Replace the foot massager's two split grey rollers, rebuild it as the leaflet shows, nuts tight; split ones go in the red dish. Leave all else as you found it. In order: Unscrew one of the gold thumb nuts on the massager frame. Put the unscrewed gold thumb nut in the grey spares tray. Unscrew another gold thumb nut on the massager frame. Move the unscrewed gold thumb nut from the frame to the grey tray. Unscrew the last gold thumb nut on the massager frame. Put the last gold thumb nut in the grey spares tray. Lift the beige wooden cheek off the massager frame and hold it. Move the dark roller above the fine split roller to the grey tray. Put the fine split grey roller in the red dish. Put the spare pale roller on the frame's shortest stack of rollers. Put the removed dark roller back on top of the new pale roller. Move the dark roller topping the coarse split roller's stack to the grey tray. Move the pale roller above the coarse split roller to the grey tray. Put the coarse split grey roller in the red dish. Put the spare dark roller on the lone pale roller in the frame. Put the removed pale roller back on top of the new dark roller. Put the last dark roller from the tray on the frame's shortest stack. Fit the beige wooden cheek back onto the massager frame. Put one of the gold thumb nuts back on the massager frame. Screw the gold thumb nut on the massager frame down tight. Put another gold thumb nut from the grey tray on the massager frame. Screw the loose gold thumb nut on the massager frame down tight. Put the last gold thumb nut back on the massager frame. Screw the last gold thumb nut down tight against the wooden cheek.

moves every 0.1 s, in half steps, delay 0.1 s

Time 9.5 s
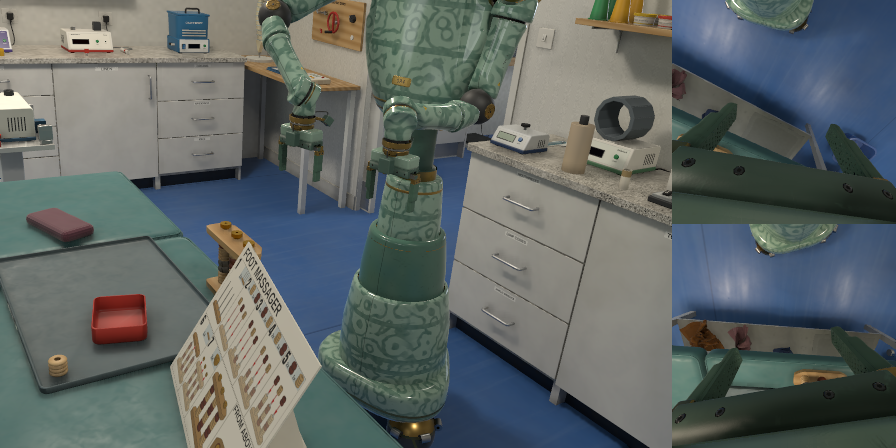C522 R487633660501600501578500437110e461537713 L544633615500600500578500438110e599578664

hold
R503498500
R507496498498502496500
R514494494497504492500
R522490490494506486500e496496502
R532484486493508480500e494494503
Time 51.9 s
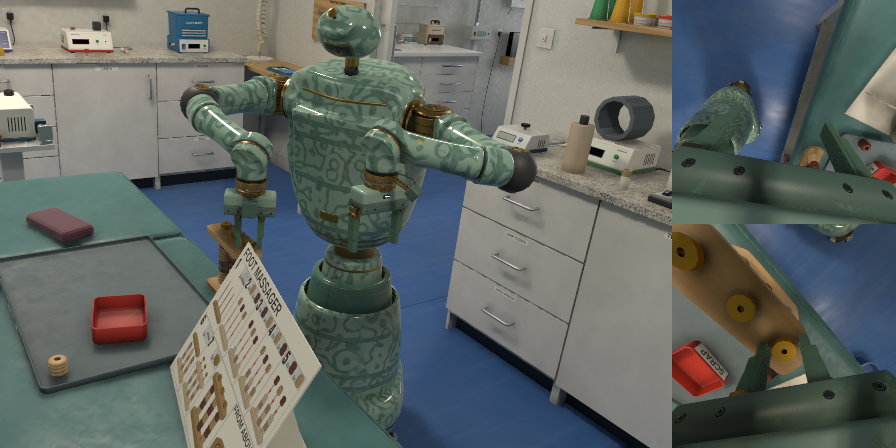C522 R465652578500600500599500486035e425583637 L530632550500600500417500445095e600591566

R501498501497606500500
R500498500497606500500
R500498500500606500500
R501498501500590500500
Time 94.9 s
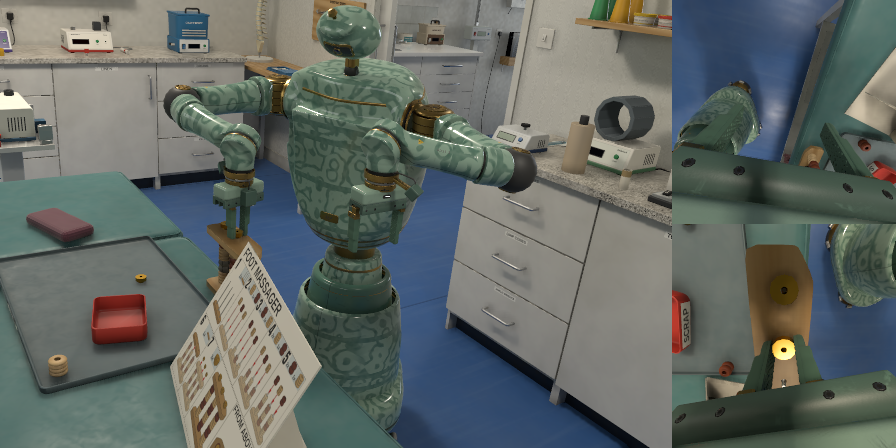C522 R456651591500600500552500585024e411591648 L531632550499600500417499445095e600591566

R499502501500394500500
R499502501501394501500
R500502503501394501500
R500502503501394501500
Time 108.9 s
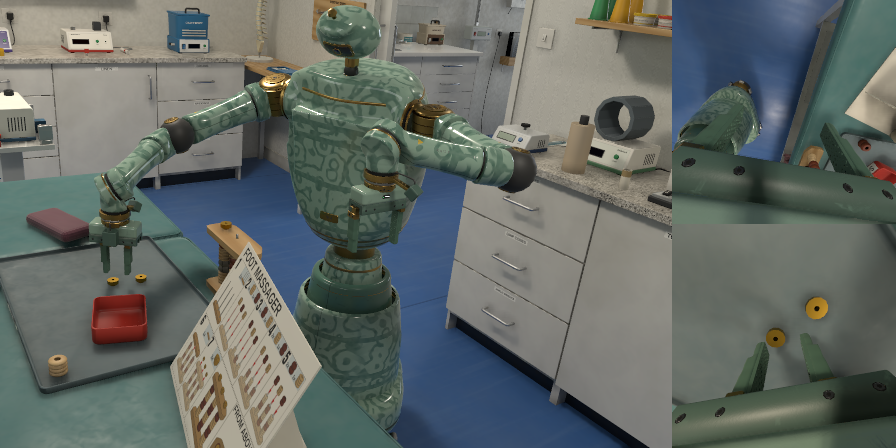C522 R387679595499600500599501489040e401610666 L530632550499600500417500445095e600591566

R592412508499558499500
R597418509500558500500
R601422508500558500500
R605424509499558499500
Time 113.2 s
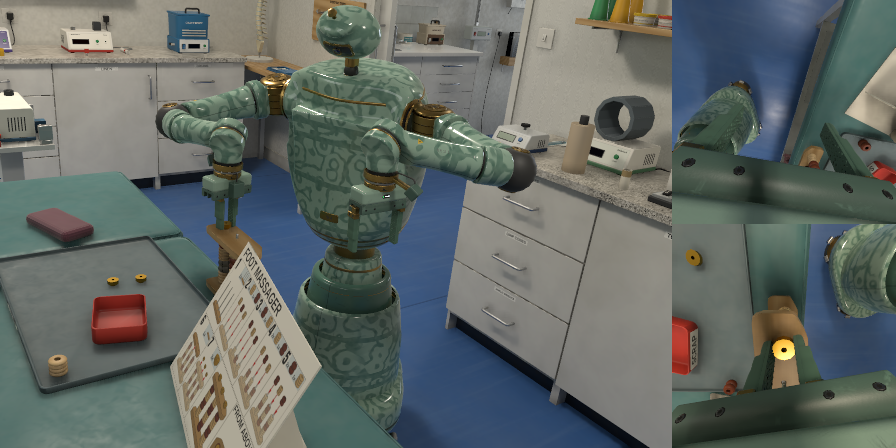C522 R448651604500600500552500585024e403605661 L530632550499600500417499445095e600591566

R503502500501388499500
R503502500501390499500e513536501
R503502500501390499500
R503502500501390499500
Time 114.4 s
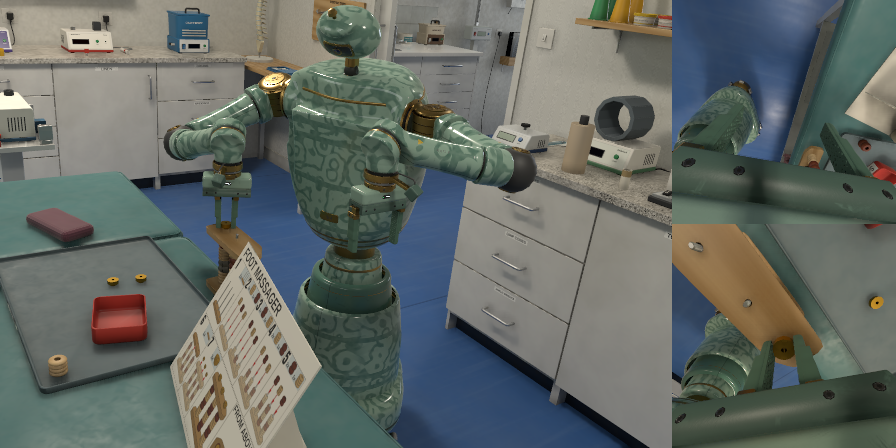C522 R448651604500600499406500465024e407617661 L530632550499600500417500445095e600591566

R501500501503398500500e501500499
R501500501503434500500
R501502501500476500500
R503502500500496500500
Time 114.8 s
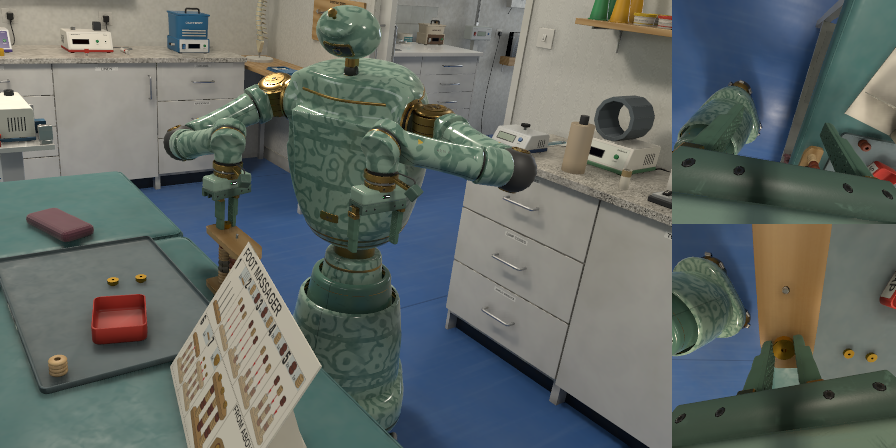C522 R448651604500600500434500425024e408617661 L530632550500600500417500445095e600591566

hold
R500500500
hold
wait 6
R500500500500500500511
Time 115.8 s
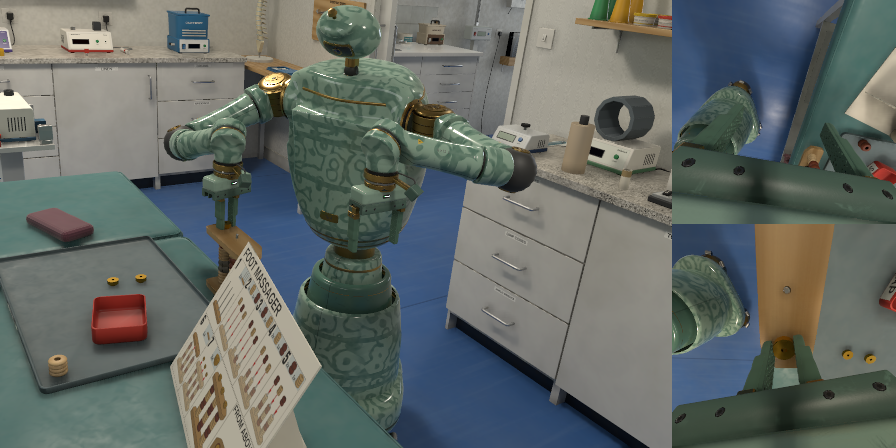C522 R448651604500600500435500424024e408617661 L531632550499600500417500445095e600591566

hold
hold
R501498501500528500500
R503500503500572500500
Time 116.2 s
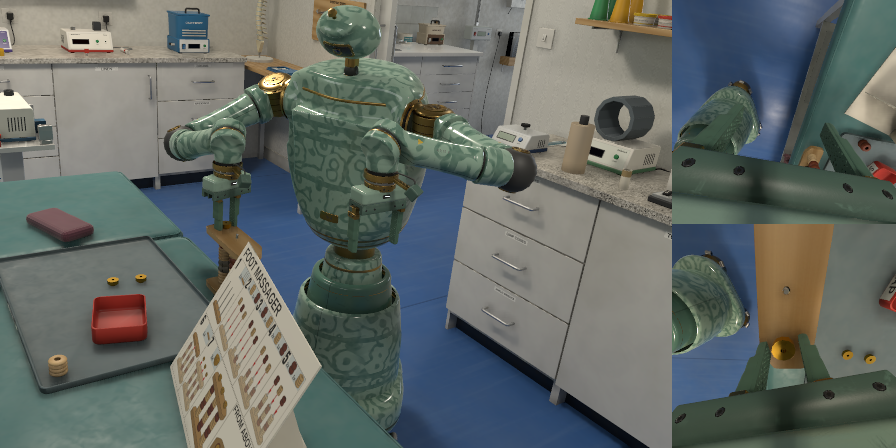C522 R448651604500600500429500430035e407617661 L531632550499600500417500445095e600591566

R501500501499598499500
R501500501497606500500e487472502
R501498501499608501500
R501498501500608500500
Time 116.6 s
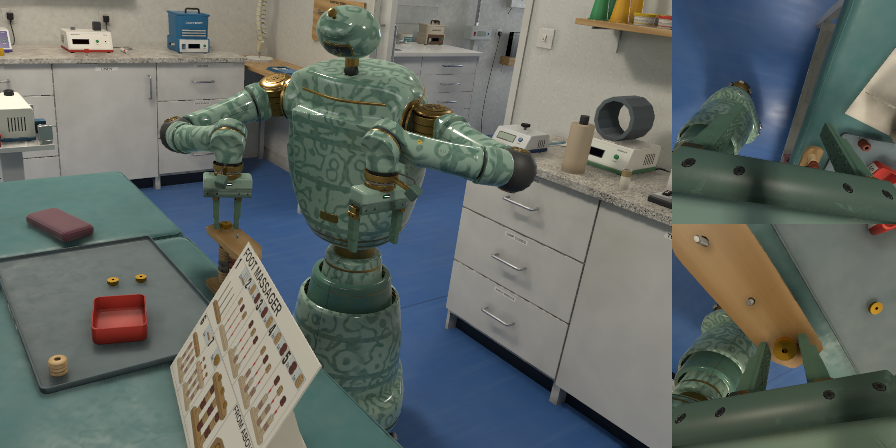C522 R448651604500600500400500500035e404610661 L530632550500600500417500445095e600591566

R500498500499606499500e492472500
R499500501497606500500
R499498501499606501500
R500498500500608500500
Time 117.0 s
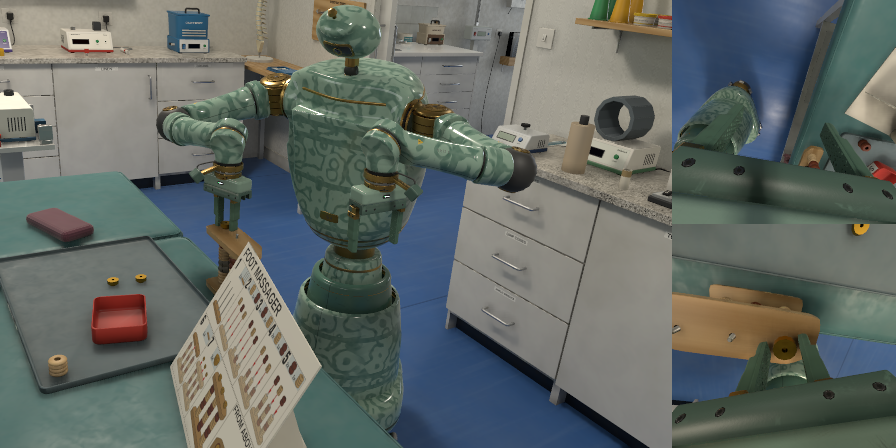C522 R448651604500600500430500572035e403603661 L530632550500600500417500445095e600590566

R500498500499608499500
R501498501499606499500e496476499
R501498501500606500500
R501500501500606500500
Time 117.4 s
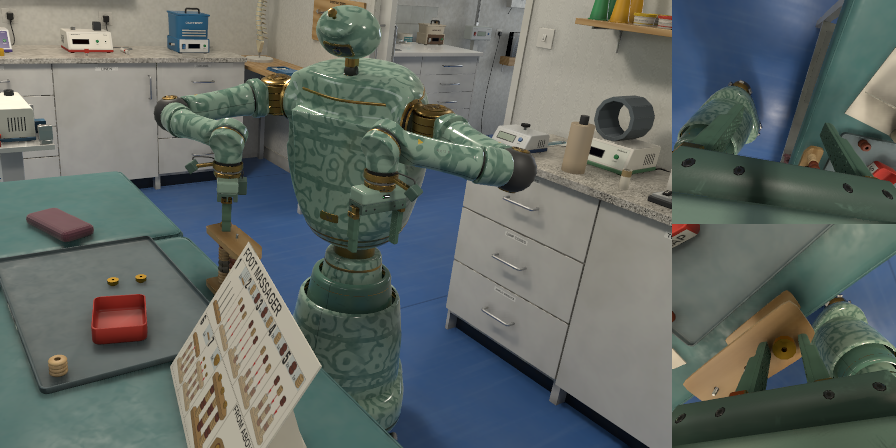C522 R448651604500600500504500600035e402597660 L530632550500600500417500445095e600591566

R500498500499606501500
R499498501499606501500
R500498500499606499500
R501498501499606499500
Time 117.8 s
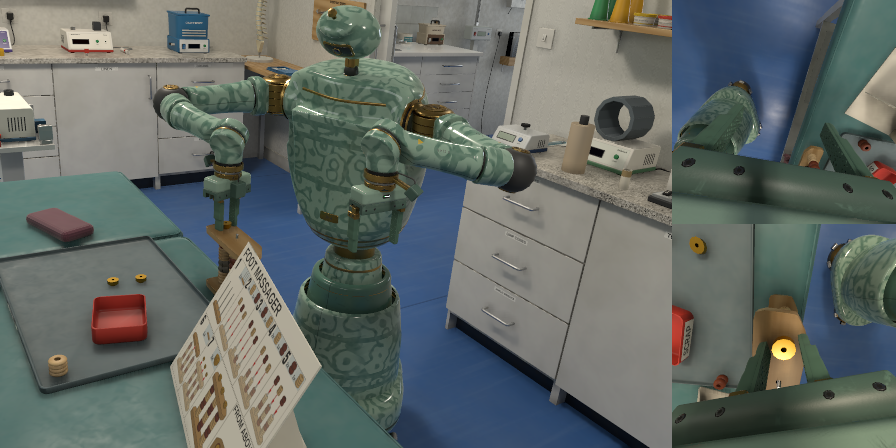C522 R448651604500600500574500567035e401590660 L531632550499600500417500445095e600591566

R501498501500606500500e501476499
R501498501500606500500
R500500500500606500500
R500500500497606500500
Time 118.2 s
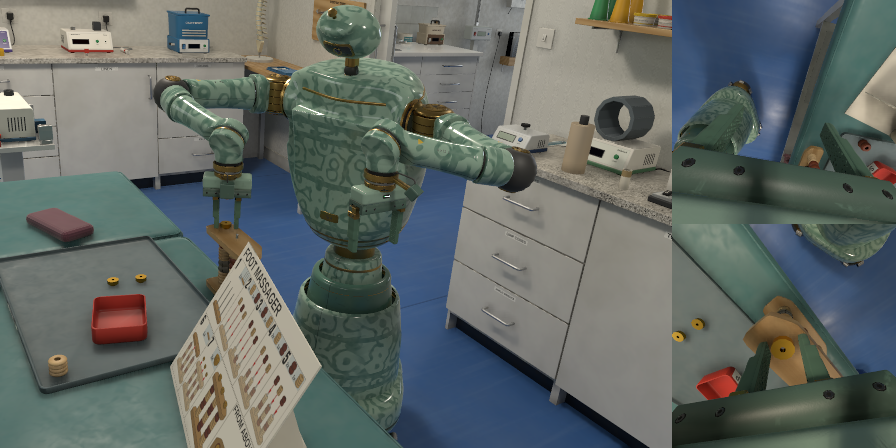C522 R448651604500600501600500493035e402584659 L531632550499600500417500445095e600590566

R501498501497608500500
R500498503499608499500
R501498501500606500500
R500498500500606500500
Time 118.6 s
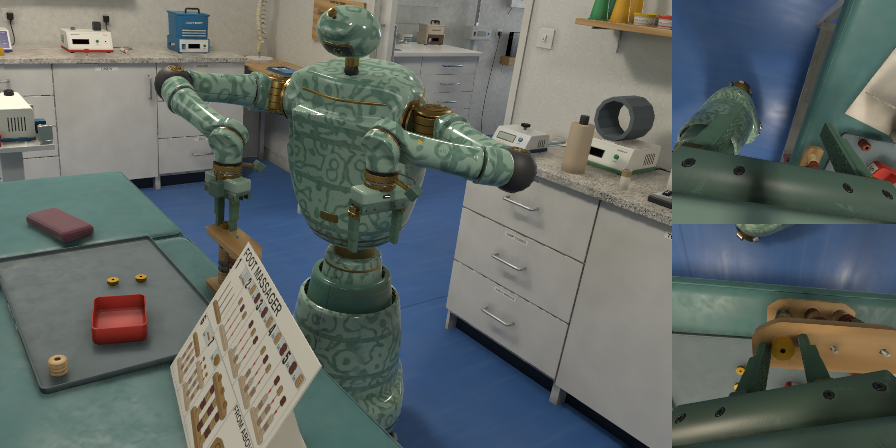C522 R448652604500600500564500423035e404577658 L530632550500600500417500445095e600590566

R500498500499578499500
R501498501499536499500
R500500503
R500500500500500500486
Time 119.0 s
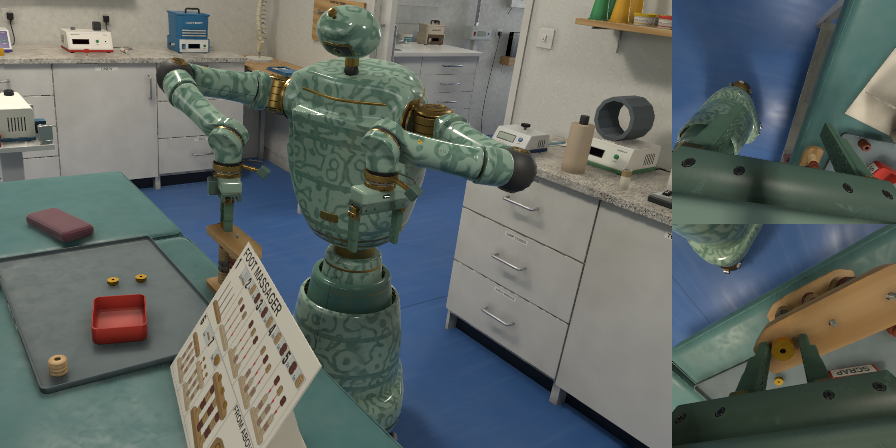C522 R448651604501600500532500405035e404574658 L530632550499600500417500445095e600590566

hold
hold
hold
hold
R501498501500472500494
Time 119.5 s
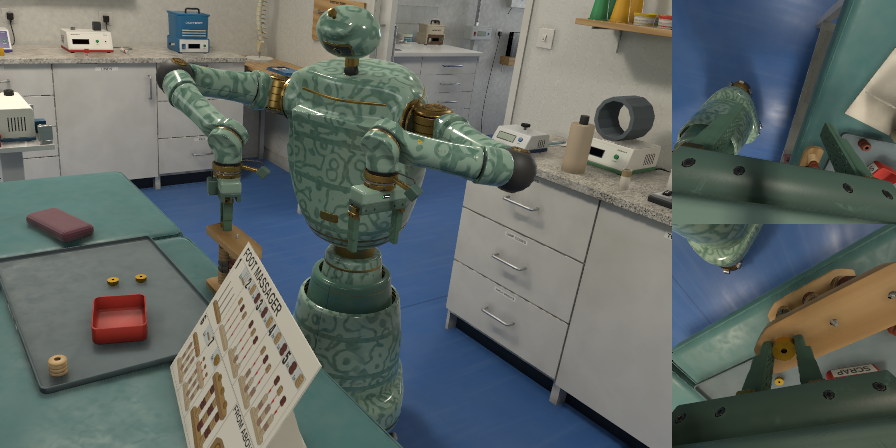C522 R448652604501600500532500405026e404574658 L530632550500600500417500445095e600590566

R501498501500428500500
R501498501501400501500
R500498500501394501500
R500500500501392501500
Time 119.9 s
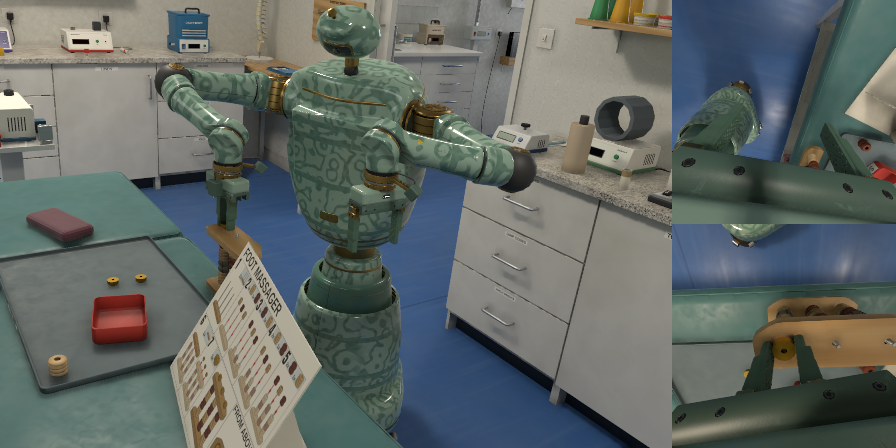C522 R448651604500600500583500444026e403579659 L530632550499600500417500445095e600590566

R501500501500392500500e494538503
R503500500500394500500
R503500500503392500500
R501500499503392500500
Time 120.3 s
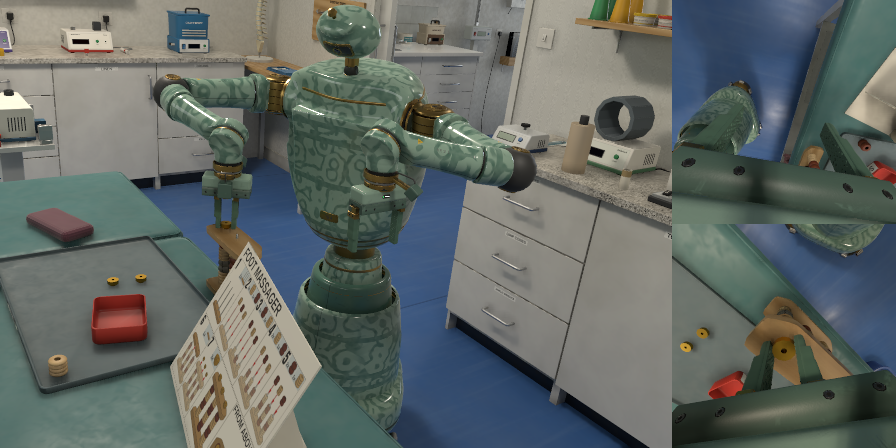C522 R448651605500600500598500522026e402586659 L530632550499600500417500445095e600590566

R501500499500394500500
R501500499500392500500
R503500500501392499500
R503500500501394499500
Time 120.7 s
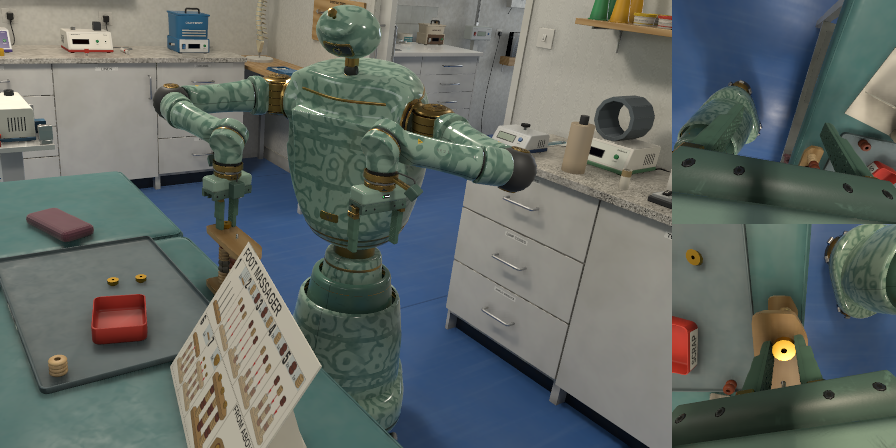C522 R448651604499600500552500585026e402592660 L530632550499600500417500445095e600590566

R501500501500392500500e500538503
R501500501500392500500
R500500500501394499500
R503502500501394499500
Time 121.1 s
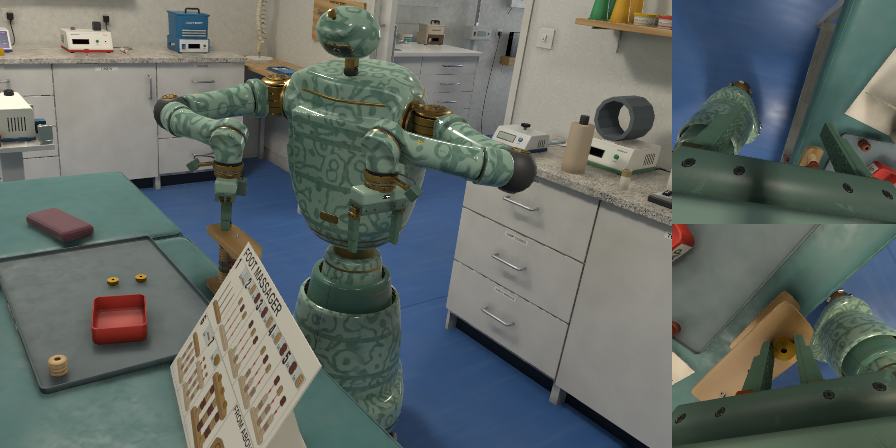C522 R448651604500600500475500597026e402599661 L530632550499600500417500445095e600591566

R503502500500392500500
R501502501500392500500
R501502501501392501500e510536501
R501502501503392500500
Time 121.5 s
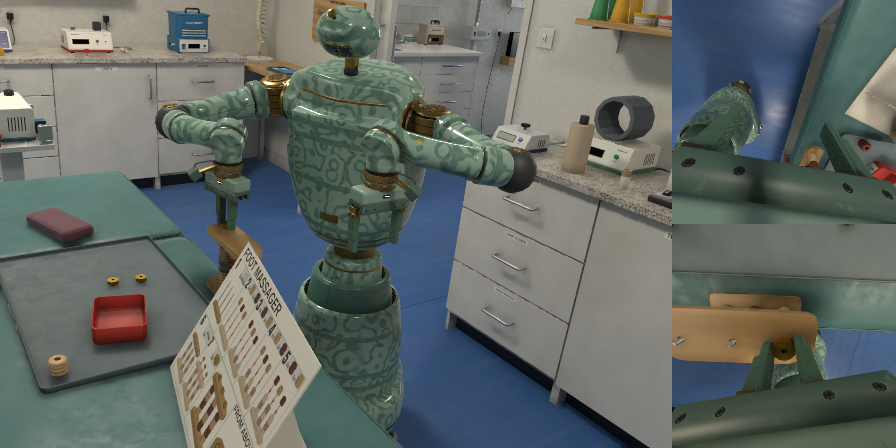C522 R448651604500600500413500548026e403606661 L531632550500600500417500445095e600591566

R501502501501394499500
R501502501500394500500
R501502501500392500500e513538501
R501502501501392499500
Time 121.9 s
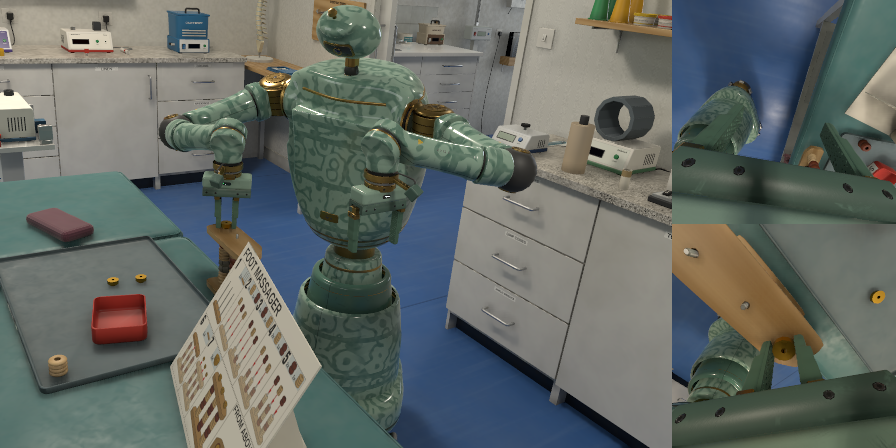C522 R448651604500600500404500471026e405612661 L530632550499600500417500445095e600591566

R501502501501394499500
R501502501500422500500
R501502501500464500500
hold
